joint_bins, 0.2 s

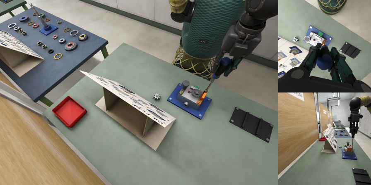R joints 150 7 49 87 -28 -78 48, 682 86 275, 1 -1 -100, -2 100 -1, 30. Torso joints 407. Base. Camera 1113 -22 674, -44 -29 -85, -43 90 -8

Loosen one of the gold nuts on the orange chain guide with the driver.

115 138 148 129 108 121 57 3 129 128 128 128
